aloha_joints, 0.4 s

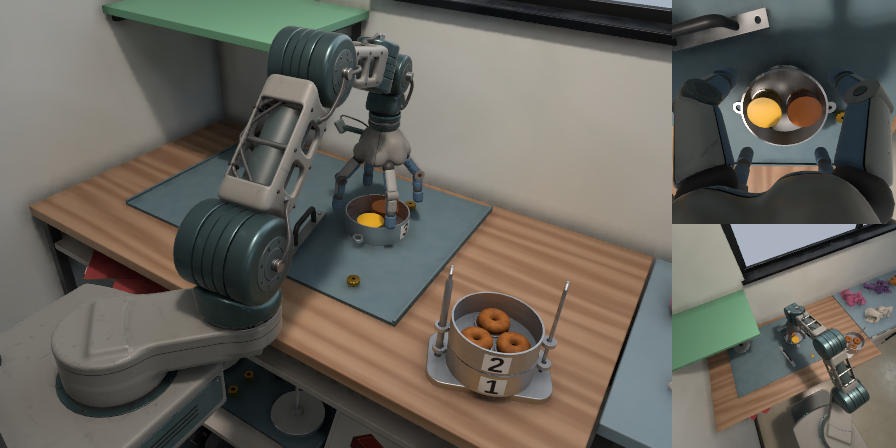R joints 41 -48 40 74 -1 66 51, 655 -51 80, 0 0 -100, 72 -69 0, 150, tips 0 -85 157, 84 0 158, 0 84 158, -84 0 158. Torso joints 584. Base. Camera -223 -524 667, 70 46 -55, 56 -83 2
[0.712, -0.830, 0.706, 1.292, -0.010, 1.145, 0.892, 0.93, 0.000, -0.085, 0.157, 0.084, 0.000, 0.158, 0.000, 0.084, 0.158, -0.084, 0.000, 0.158, 0.584, 0.000, 0.000, 0.000]

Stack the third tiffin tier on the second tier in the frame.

[0.751, -0.887, 0.770, 1.298, 0.008, 1.071, 0.894, 0.94, 0.000, -0.084, 0.158, 0.085, 0.000, 0.158, 0.000, 0.085, 0.158, -0.084, 0.000, 0.158, 0.584, 0.000, 0.000, 0.000]
